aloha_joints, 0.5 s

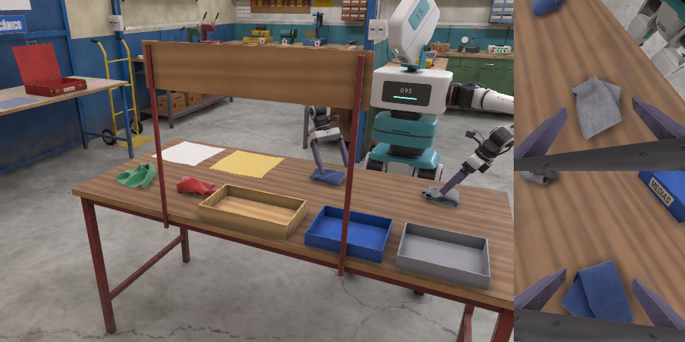R joints 86 66 -95 114 92 -53 -14, 469 -194 863, 25 44 -86, 87 -50 0, 128. L joints 88 65 -96 94 119 -76 -82, 435 261 868, -13 -48 -87, -96 26 0, 127. Torso joints 315. Base. Camera 2022 311 1523, -80 -46 -39, -50 87 0
[1.544, 1.133, -1.683, 1.641, 2.074, -1.329, -1.427, 0.99, 1.498, 1.154, -1.660, 1.994, 1.606, -0.926, -0.248, 1.00, 0.315, 0.000, 0.000, 0.000]

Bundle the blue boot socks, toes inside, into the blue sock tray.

[1.488, 1.119, -1.692, 1.643, 2.051, -1.270, -1.439, 0.99, 1.450, 1.130, -1.679, 1.973, 1.555, -0.877, -0.236, 1.00, 0.315, 0.000, 0.000, 0.000]
